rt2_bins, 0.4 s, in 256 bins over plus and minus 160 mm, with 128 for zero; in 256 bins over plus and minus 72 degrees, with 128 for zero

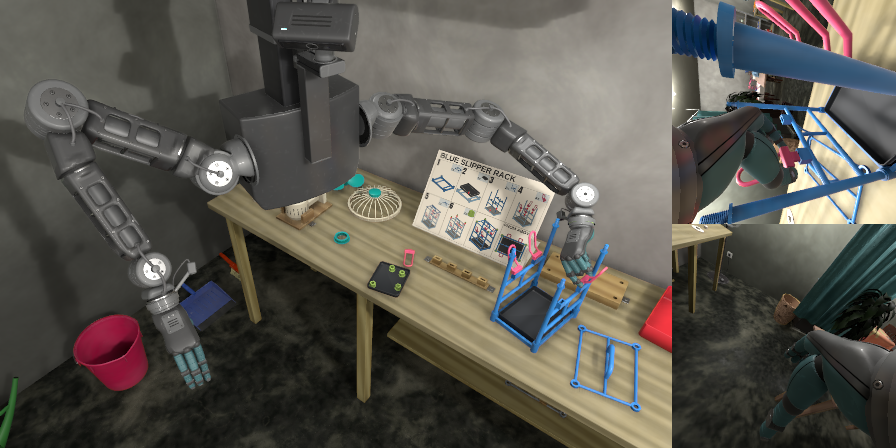R 288 -445 250, 0 0 -100, 100 0 0, 96, tips 15 -12 123, 21 106 124, 4 106 125, -13 107 122. L 601 523 195, 68 5 -73, -6 100 1, 18, tips 17 -25 124, 16 -70 125, 7 -45 63, -10 -43 56. Base. Camera 945 -468 1078, -66 40 -63, 54 84 -3

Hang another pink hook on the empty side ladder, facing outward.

0 128 128 128 128 128 128 0 128 128 128 128 128 128 128 128 128 128 128 128 128 128 125 128 128 128 248 128 128 128 128 128 128 128 128 128 128 128 128 128 128 128
